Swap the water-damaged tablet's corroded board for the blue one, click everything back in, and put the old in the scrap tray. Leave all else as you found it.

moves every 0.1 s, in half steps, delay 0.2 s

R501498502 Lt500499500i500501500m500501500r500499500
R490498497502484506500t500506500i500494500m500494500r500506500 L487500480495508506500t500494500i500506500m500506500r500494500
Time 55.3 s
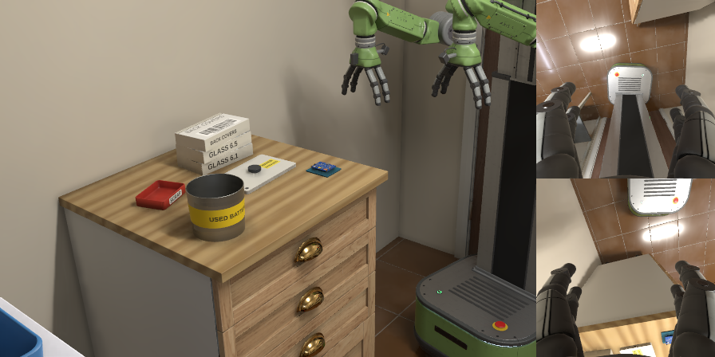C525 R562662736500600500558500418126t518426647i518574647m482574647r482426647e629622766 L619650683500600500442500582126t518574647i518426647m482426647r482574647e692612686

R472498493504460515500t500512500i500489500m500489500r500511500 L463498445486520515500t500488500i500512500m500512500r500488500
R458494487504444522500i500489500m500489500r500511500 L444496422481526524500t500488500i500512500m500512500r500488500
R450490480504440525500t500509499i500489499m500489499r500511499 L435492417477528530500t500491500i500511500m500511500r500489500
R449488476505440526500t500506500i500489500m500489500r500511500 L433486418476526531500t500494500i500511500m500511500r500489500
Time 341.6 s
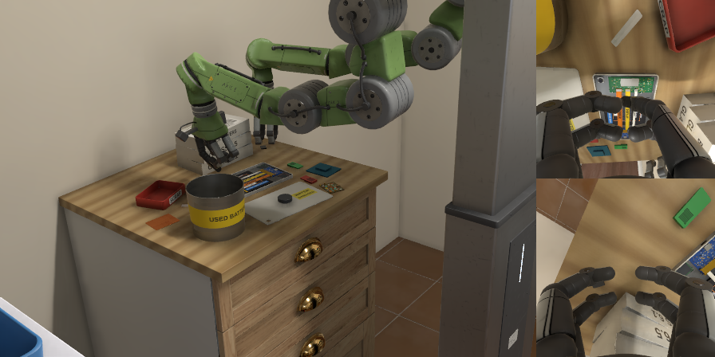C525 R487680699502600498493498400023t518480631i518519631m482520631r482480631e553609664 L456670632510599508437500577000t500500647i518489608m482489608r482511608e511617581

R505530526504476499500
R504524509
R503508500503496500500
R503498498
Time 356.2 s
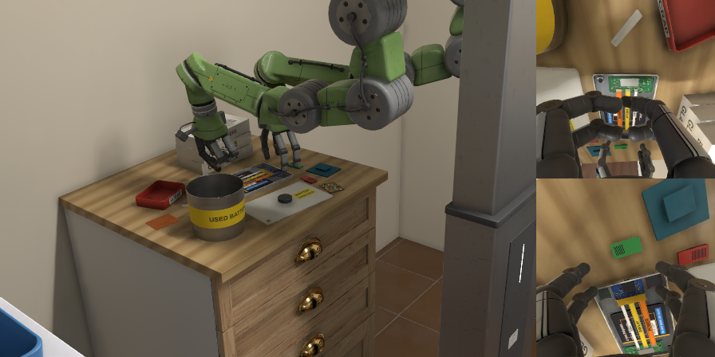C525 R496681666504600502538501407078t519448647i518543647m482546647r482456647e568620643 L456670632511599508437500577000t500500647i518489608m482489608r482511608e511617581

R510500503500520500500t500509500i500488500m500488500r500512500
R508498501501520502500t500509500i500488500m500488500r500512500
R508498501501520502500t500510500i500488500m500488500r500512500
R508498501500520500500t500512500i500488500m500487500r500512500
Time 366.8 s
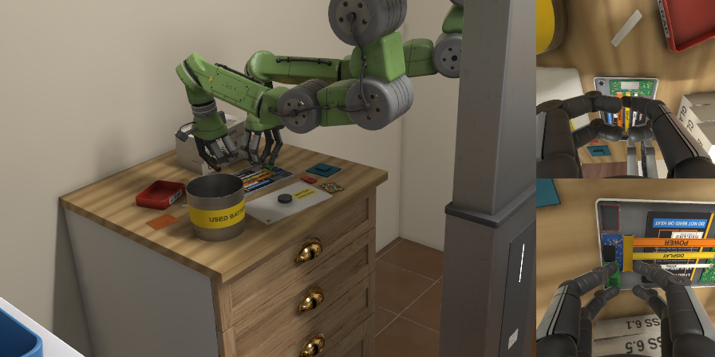C525 R483682666494600495426492433019t518482647i518517647m482517646r482483647e561613646 L456670632511599508437500577000t500500647i518489608m482489608r482511608e511617581

R503506500
R503502500500506500500
R502504499500510500500
R502506499500510500500t501501500r500499500
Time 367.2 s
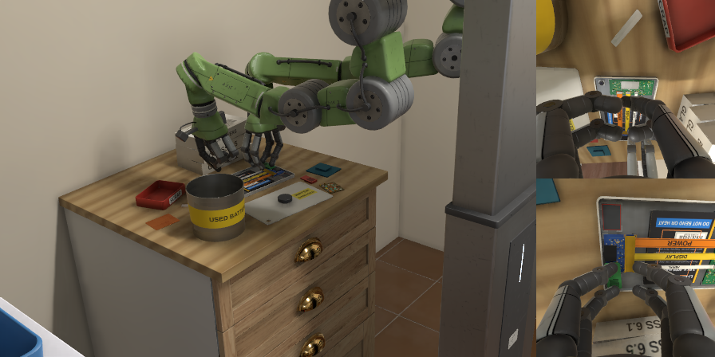C525 R483683666494600496424493435019t518483646i518517647m482517646r482484646e561613647 L456670632510599508437500577000t500500647i518489608m482489608r482511608e511617581

R502510499
R504512499
R503516498r500498501
R503518498
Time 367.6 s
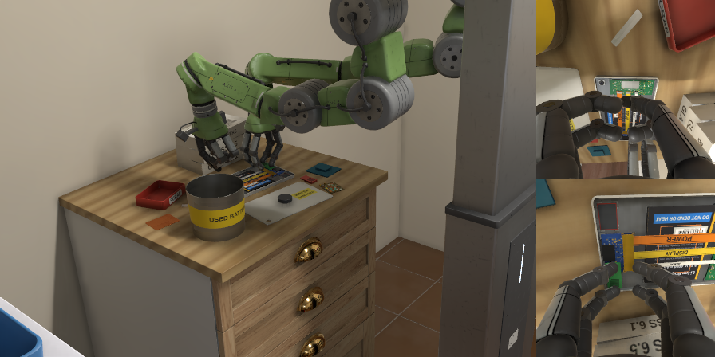C525 R483683666494600496422493437018t519484646i518517647m482517646r482484646e560613647 L456670632510599508437500578000t500500647i518489608m482489608r482511608e511617581

R503522498t500499501
R505524496t500498502r500497502
R505528496r500496502
Rt500497502
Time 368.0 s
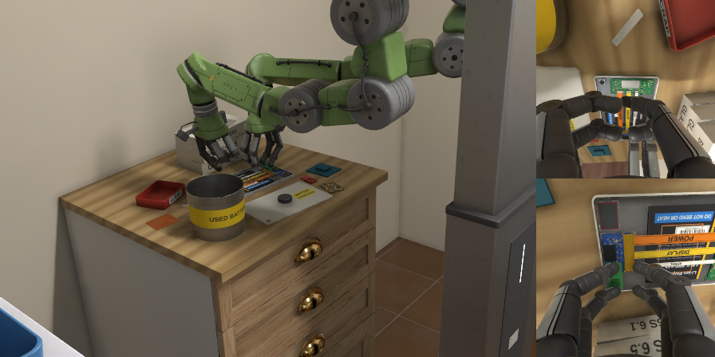C525 R483683667494600497422493437017t519485646i518517647m482517646r482485646e560613647 L456670632510599508437500578000t500500647i518489608m482489608r482511608e511617581

R505526496r500495502
R505516496t500496502
R505506496
R505494496t500496503r500494503
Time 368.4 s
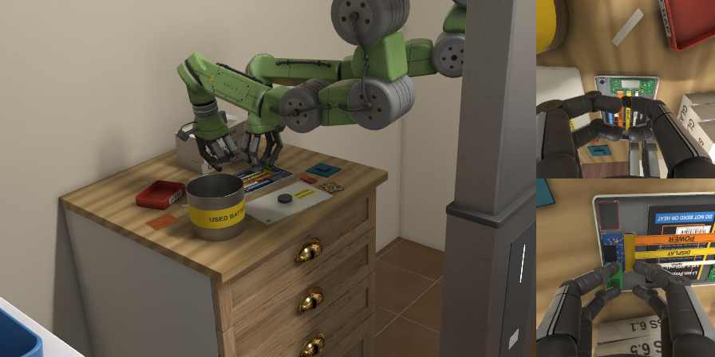C525 R483683667494600497422493437017t519485646i518517647m482517646r482485646e559613647 L456670632510599508437500577000t500500647i518489608m482489608r482511608e511617581

R505482496t499496502
R506472498t499497502
R504466499t500501499r500501499
R504476499t500502499r500503498
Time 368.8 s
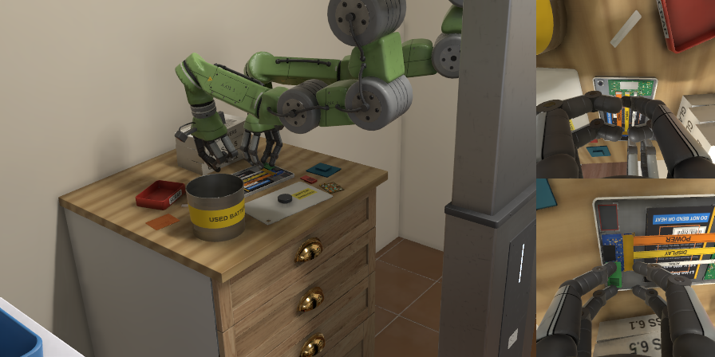C525 R483681666494600496422493437021t518481648i518517647m482517646r482479649e561612646 L456670632511599508437500577000t500500647i518489608m482489608r482511608e511617581

hold
Rt500501499r500502499
hold
hold
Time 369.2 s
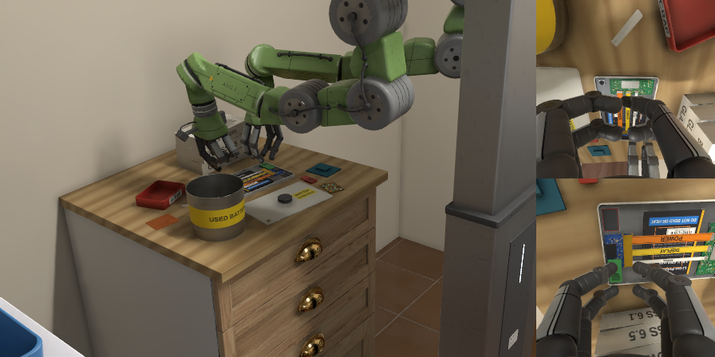C525 R483678666494600496422493437019t518483647i518517647m482517646r482482647e561611646 L456670632511599508437500577000t500500647i518489608m482489608r482511608e511617581

hold
R532502479502498499500t500501500m500499500r500501500e523518488 Le498498501
R562504459502498496500
R577508447504498495500
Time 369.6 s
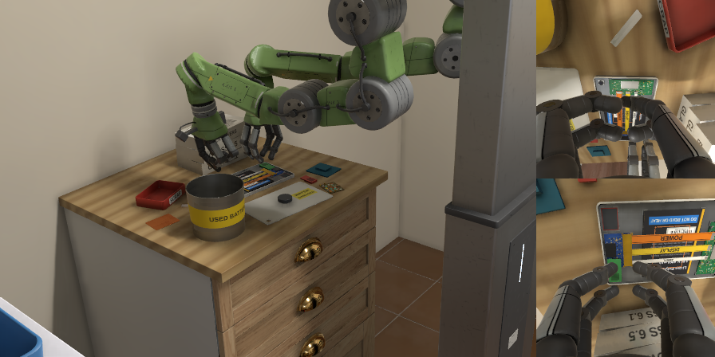C525 R485678665494600496423493437019t518483647i518517647m482517646r482483647e563612645 L456670632511599508437500577000t500500647i518489608m482489608r482511608e511616581

R576506448504498495500
R576508448502498496500
R575508451502498496500
R575510451504498495500
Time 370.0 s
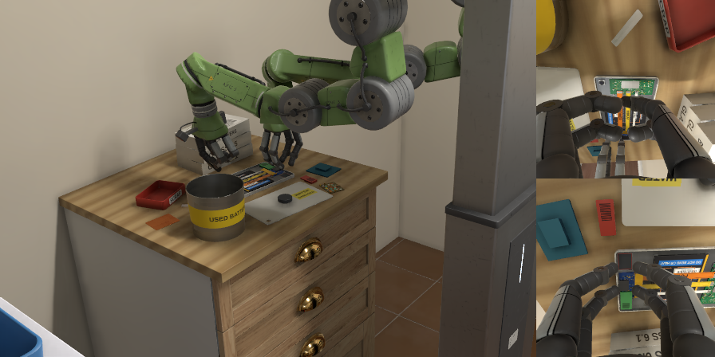C525 R500679654497600498423497436018t518484647i518517647m482516646r482483647e577617639 L456670632511599508437500577000t500500647i518489608m482489608r482511608e511616581

R569508453502498493500
R544504469
R519500488
hold
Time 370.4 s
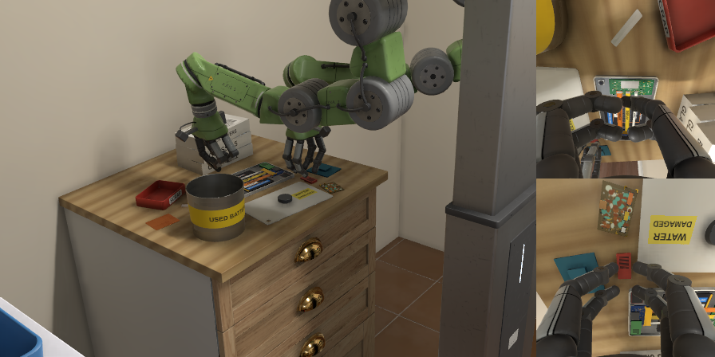C525 R513681645500600500424500435018t518484647i518517647m482516646r482483647e589617635 L456670632511599508437500577000t500500647i518489608m482489608r482511608e511616581

hold
hold
hold
R502508499
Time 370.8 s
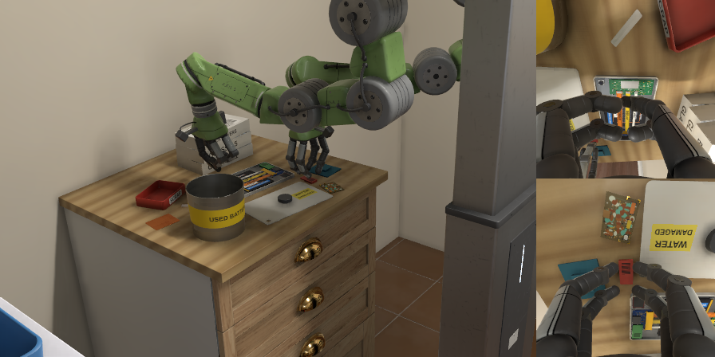C525 R513681646501600500424500435018t518484647i518517647m482516646r482483647e589617635 L456670632511599508437500577000t500500647i518489608m482489608r482511608e511616581

R500518497501500502500
R500518497
R502512499
R503508500
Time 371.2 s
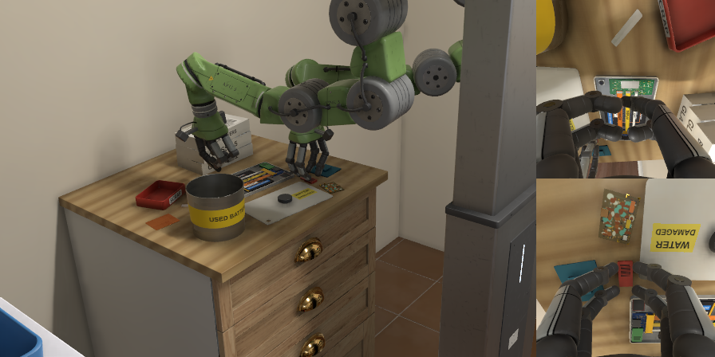C525 R513684645500600500424500435018t518484647i518517647m482516646r482483647e589619635 L456670632510599508437500577000t500500647i518489608m482489608r482511608e511616581

R503506500
hold
hold
Ri500497500m500498500r500503500
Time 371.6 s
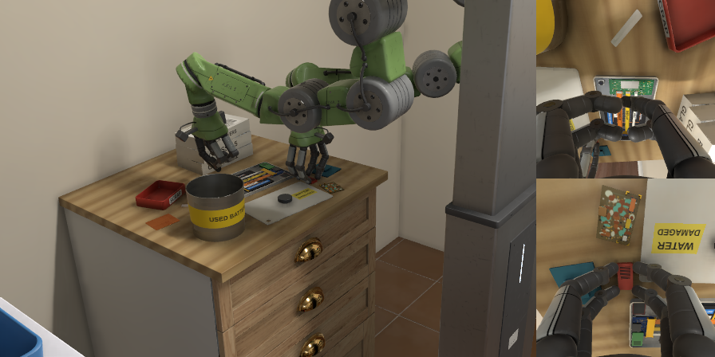C525 R513685645500600500424500435018t518484647i518517647m482516646r482483647e589619635 L456670632510599508437500577000t500500647i518489608m482489608r482511608e511616581

Ri500495500m500495500r500505500
Ri500495500
Ri500499500m500499500r500501500
Rt500506498i500493497m500493497r500508497
Rt500507498i500492497m500492497r500510496
Ri500491497m500492497
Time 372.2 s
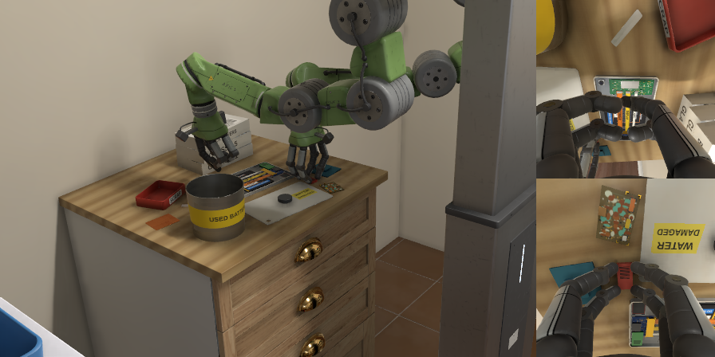C525 R513685645500600500424500435015t518484647i518515647m482514647r482485647e589619635 L456670632511599508437500577000t500500647i518489608m482489608r482511608e511616581

Rt500504499i500493497m500492497r500509497
Rt500504498i500492496m500491496r500510496
R503498500t500505498i500491496m500490496r500511495
R503490500i500489495m500488495r500513494
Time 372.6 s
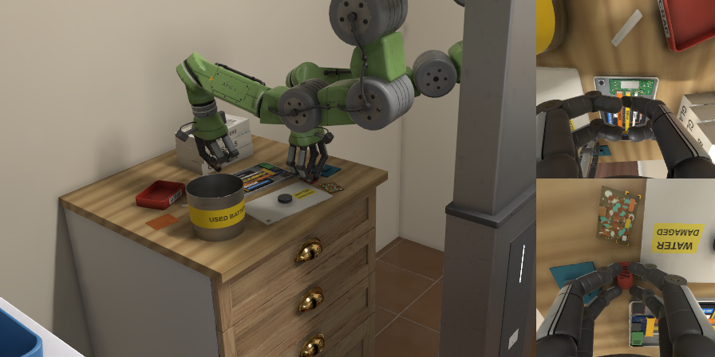C525 R513685645500600500424500435007t518488645i518511646m482512646r482487646e589619635 L456670632511599508437500577000t500500647i518489608m482489608r482511608e511616581

R502482499t500507497i500488495m500487494r500514494
R498478501i500487494m500486494r500515493
R475484516t500508496i500485493m500485493r500517492
R447490533500502500500t500509496i500484493m500483493r500518492
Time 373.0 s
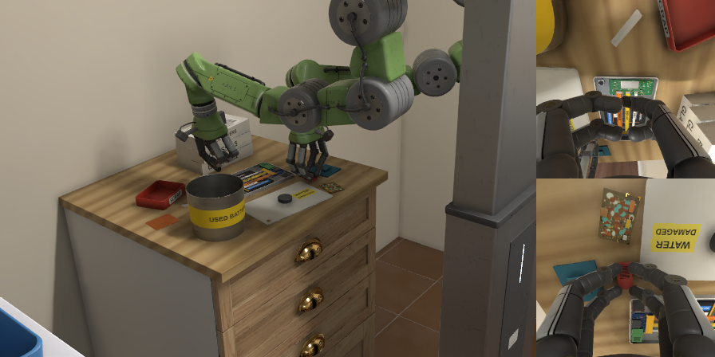C525 R512682646500600500424500435007t518488645i518511646m482512646r482487646e589618635 L456670632511599508437500577000t500500647i518489608m482489608r482511608e511616581

R426494545t500510496i500483492m500482492r500519491
R425496547498504501500
R450498530t500510495r500520491
R483498510
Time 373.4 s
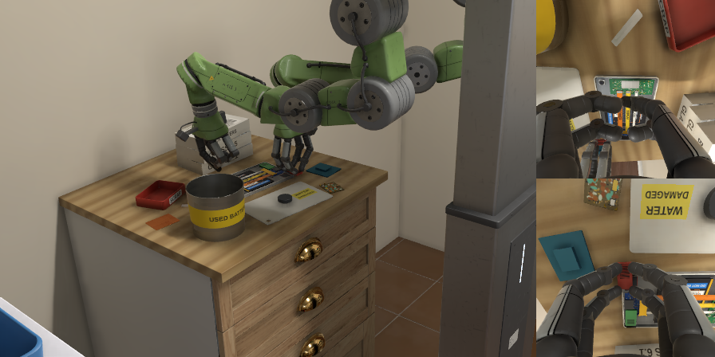C525 R498681655501600499423500436007t518489645i518511646m482512646r482487646e575616639 L456670632510599508437500577000t500500647i518489608m482489608r482511608e511616581

hold
hold
hold
hold
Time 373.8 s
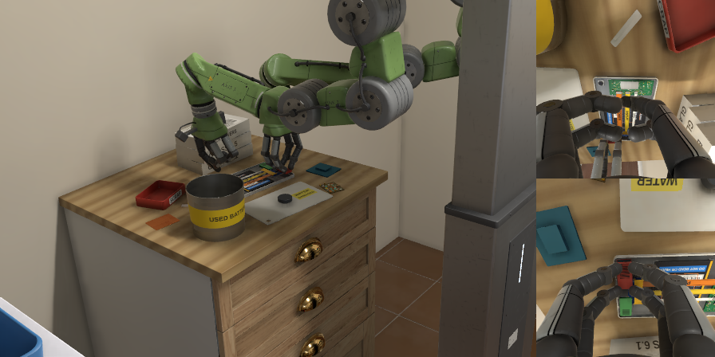C525 R497681655500600500423500437007t518488645i518511646m482512646r482487646e573615640 L456670632510599508437500577000t500500647i518489608m482489608r482511608e511616581

R498500501
hold
hold
hold
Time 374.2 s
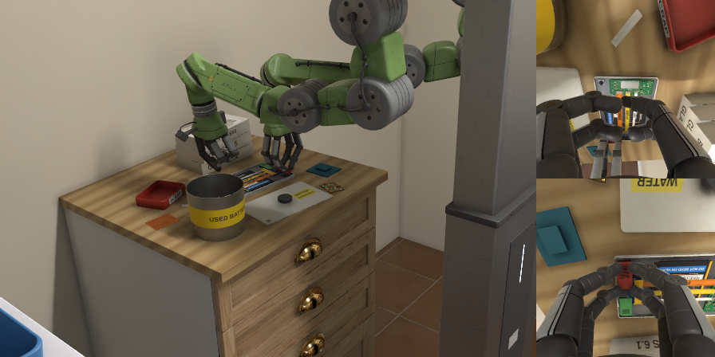C525 R496681655500600500423500437007t518488645i518511646m482512646r482487646e573615640 L456670632511599508437500577000t500500647i518489608m482489608r482511608e511616581

R504500499
R503504500
R503506500
R503506500500502500500
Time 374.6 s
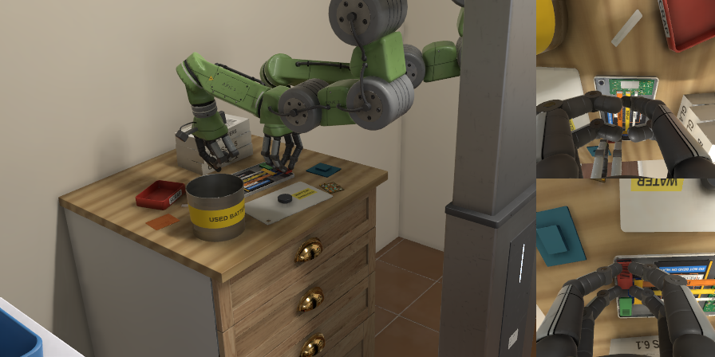C525 R497682655500600500423500436007t518488645i518511646m482512646r482487646e573616640 L456670632510599508437500577000t500500647i518489608m482489608r482511608e511616581

R503506500
R503506500
R503506500
R503506500
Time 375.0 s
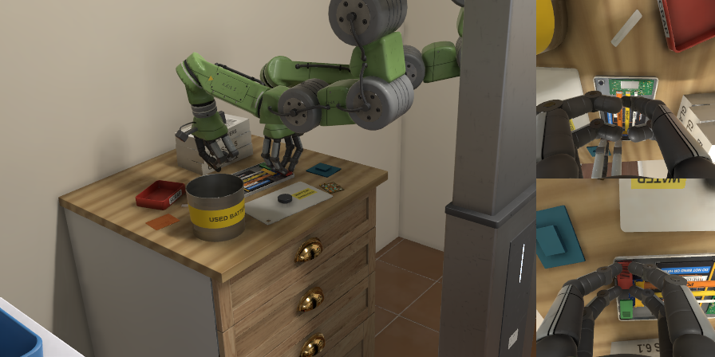C525 R497683655500600500422500437007t518488645i518511646m482512646r482487646e573616640 L456670632511599508437500577000t500500647i518489608m482489608r482511608e511616581

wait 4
Rt500509496i500485493m500484492r500518492
Rt500503499i500493497m500492497r500509496
Rt500497501i500502500m500502500r500500499
Rt500495501i500506501m500505500r500496500
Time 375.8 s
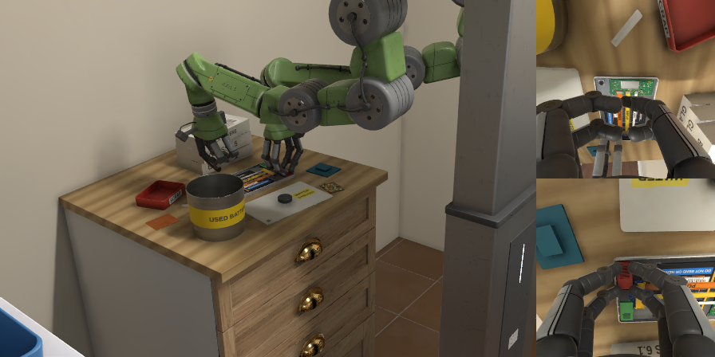C525 R497684655500600500422500437007t518488645i518511646m482512646r482487646e573617640 L456670632511599508437500577000t500500647i518489608m482489608r482511608e511616581

Rt500494501i500507501m500506500
Rt500494501i500505501m500506501r500495501
Rt500494502m500503501r500497501
hold
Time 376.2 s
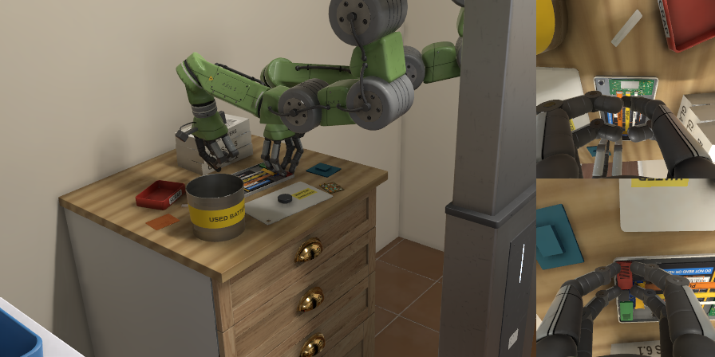C525 R497684655500600500422500437015t518485646i518516646m482515646r482485646e573617640 L456670632511599508437500577000t500500647i518489608m482489608r482511608e511616581

R504498499
R504492499m500502501
R498488494500500503500t501496501
R486484485494498509500t501499500m500500501r500501500
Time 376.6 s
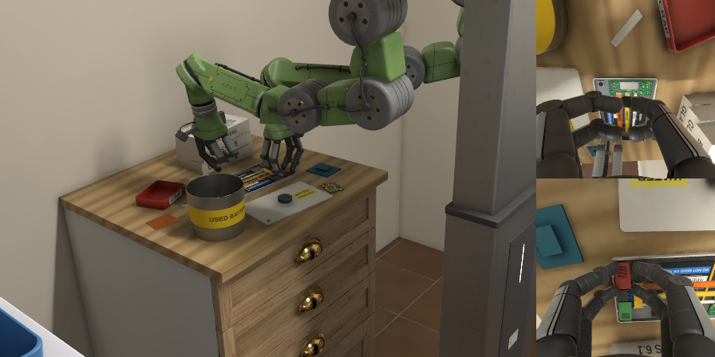C525 R497683655500600500422500437018t518483647i518517646m482517647r482482647e573616640 L456670632511599508437500577000t500500647i518489608m482489608r482511608e511616581

R484486482493498510500t500502499m500499500
hold
hold
Rt500501500
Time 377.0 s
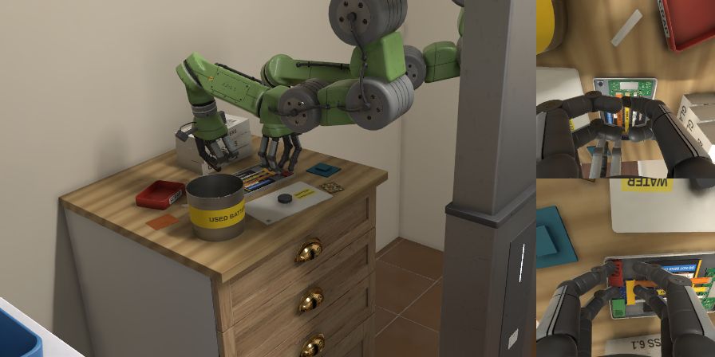C525 R494681653495600497423494437020t519481647i518517646m482518647r482483647e573616639 L456670632511599508437500578000t500500647i518489608m482489608r482511608e511616581

Rt500501500
R501500502498498501500
R502504503498494501500
R502506503498494501500
R502508503
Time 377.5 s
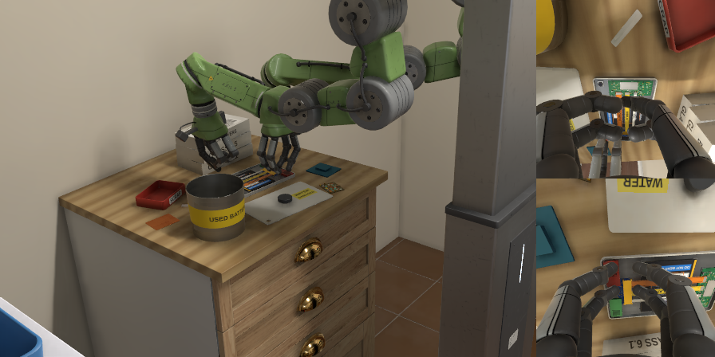C525 R494681653495600496424493435018t518483647i518517646m482517647r482483647e573616640 L456670632511599508437500577000t500500647i518489608m482489608r482511608e511616581

R501506502
R503506500
R503504498500502500500
R505504496500504500500
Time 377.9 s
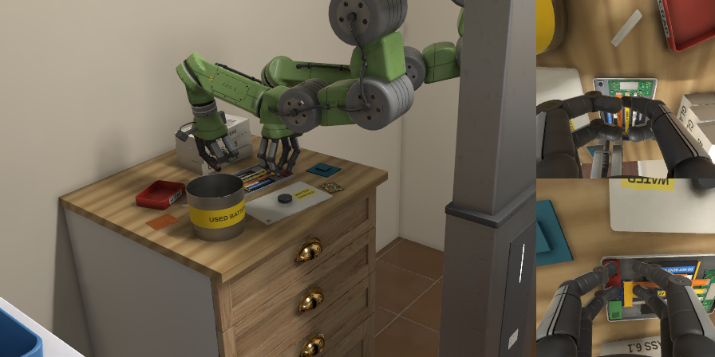C525 R494683653494600495425493434018t518483646i518517646m482517647r482484647e573617640 L456670632511599508437500577000t500500647i518489608m482489608r482511608e511616581

R505504496r500499500
R505508496
R503512498
R503514498
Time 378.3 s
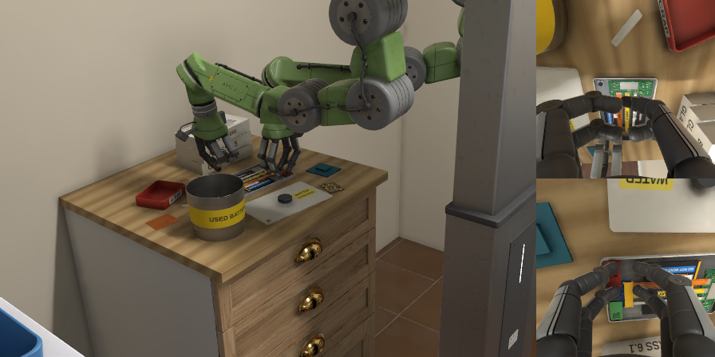C525 R494683653494600496424493436017t518484646i518517646m482517647r482484646e573617640 L456670632510599508437500578000t500500647i518489608m482489608r482511608e511616581

R503518498t500499501r500498501
R503520498
R503524498r500497501
R505528496t500497502r500497502
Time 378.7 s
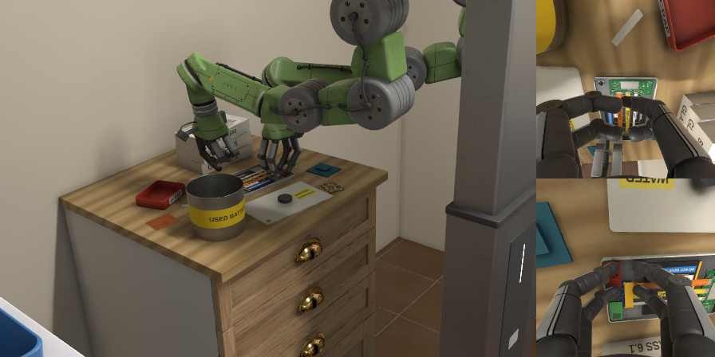C525 R494683653494600496424493436017t518484646i518517646m482517647r482484645e573617640 L456670632510599508437500578000t500500647i518489608m482489608r482511608e511616581

R505528496r500496502
hold
R505522496
R505512496t500496503
R505500496r500495503
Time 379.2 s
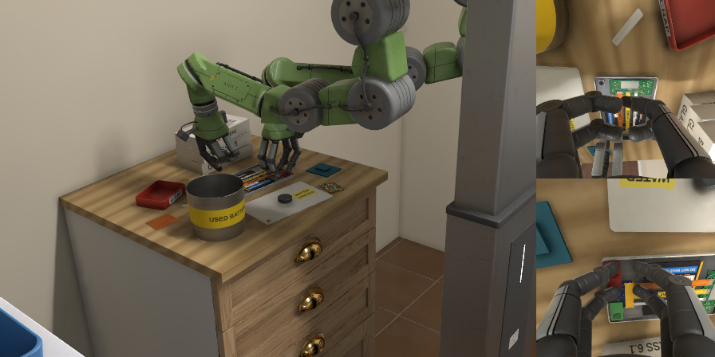C525 R494683653494600496424493436017t518484646i518517646m482517647r482484645e572617640 L456670632510599508437500578000t500500647i518489608m482489608r482511608e511616581

R505490496
R506478498498502501500
R504468499t500499500r500499500
R504470499t500501499r500502499
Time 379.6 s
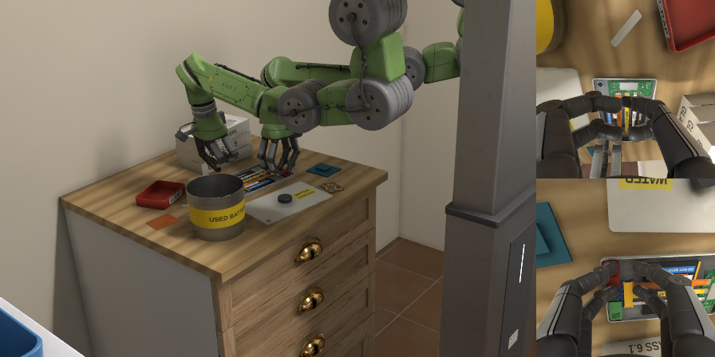C525 R494681653495600495424493436020t518481648i518517646m482517647r482480648e573616640 L455670632511599508437500577000t500500647i518489608m482489608r482511608e511616581

Rt500502498r500503498
hold
hold
hold
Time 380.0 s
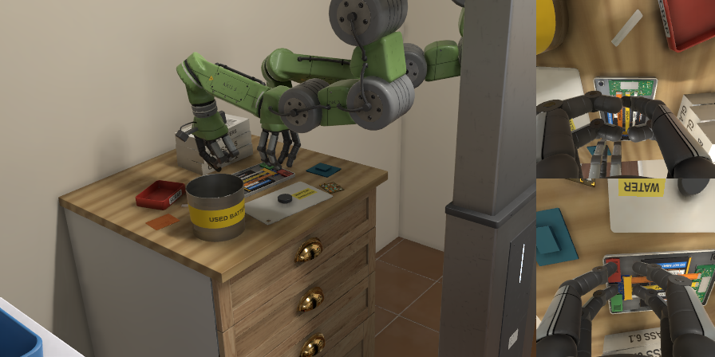C525 R494678653494600495423493436019t518483647i518517646m482517647r482482647e573615640 L456670632510599508437500577000t500500647i518489608m482489608r482511608e511616581

Lt501504502i500499504m500499504r500501504
Lt505521506i500491521m500491521r500509521
Lt509545507i500467537m500467537r500533537
Lt513560501i500450534m500450534r500550534
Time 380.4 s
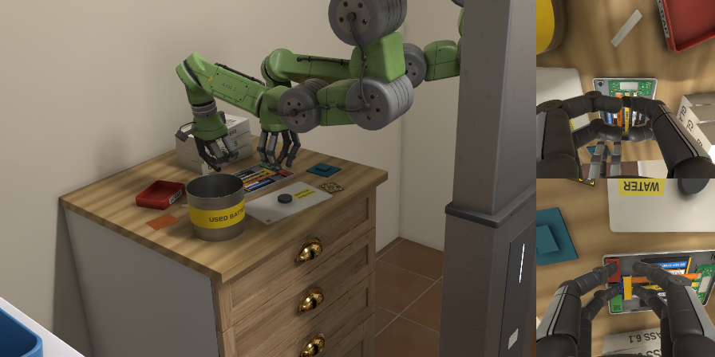C525 R494678653495600495423493436018t518483646i518517646m482517647r482483646e573615640 L456670632511599508437500577002t501505649i518487614m482487614r482513614e511616581

R503498500 Lt513554494i500447518m500447518r500553518
Lt509534492
Lt506515495i500483499m500482499r500518499
Li500494499m500494499
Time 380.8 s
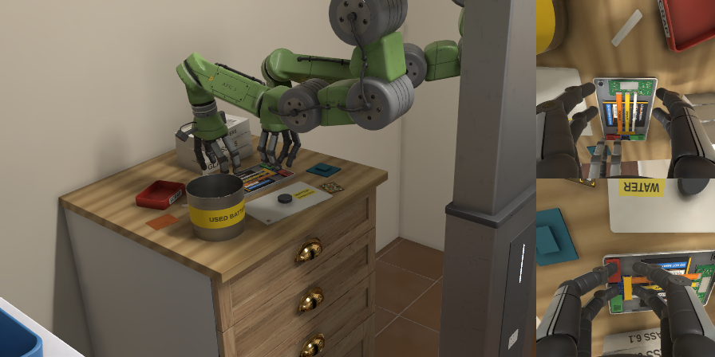C525 R494678653495600495423493436018t518483646i518517646m482517647r482483646e574615640 L456670632511599508437500577121t516569649i518432647m482432648r482568647e511616581

Lr500502500
L502500499500494500500t500494500i500507500m500506500r500493500
L500500500500482500500t500488500i500512500m500512500r500488500
L498502501500474500500t500488500i500512500r500489500
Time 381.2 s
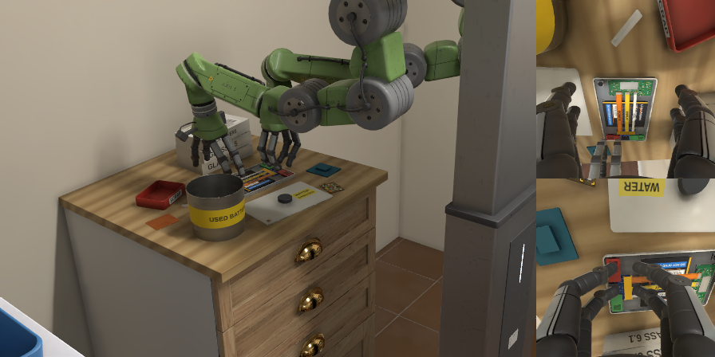C525 R494678653495600495423493436018t518483646i518517646m482517647r482483646e574615640 L456670632510599509436500577126t519573647i518428647m482427647r482573647e511616581

L497502502499472498500t500491499i500511499m500510499r500490499
L496502501499470498500t500494499i500511499m500510499r500489499
L496500501499470498500t500495500i500511500m500511500r500489500
L496502501500472500500t500495500i500512500m500512500r500488500
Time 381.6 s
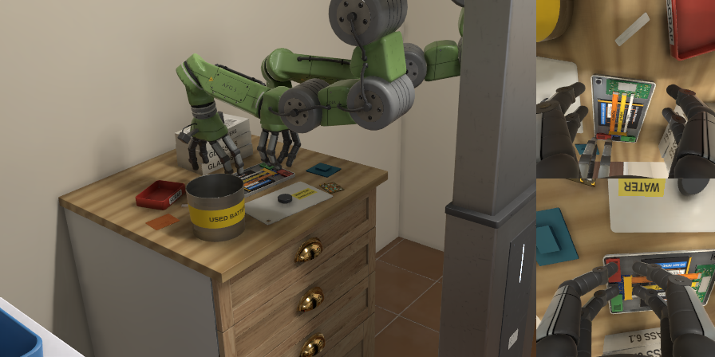C525 R494678653495600495423493436018t518483646i518517646m482517647r482483646e574615640 L455671633510599510422501563100t518559647i518443646m482442647r482558647e511616581

L497502502500472500500t500493500i500513496m500512498r500487497
L498502501499470498500t500492500i500512492m500512494r500488494
L498500501499470498500t500492500i500513487m500512489r500488488
L496502501499472498500t500492499i500512488m500513486r500488487
